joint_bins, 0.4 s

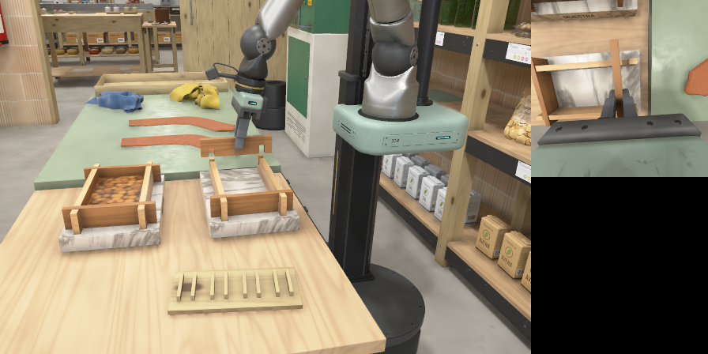R joints 51 26 -21 121 13 23 8, 192 -443 117, 0 -21 -98, -100 -2 0, 11. Torso joints 495. Camera 1165 -585 443, -90 19 -39, 20 98 1

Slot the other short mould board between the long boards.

134 127 130 133 130 123 123 1 128
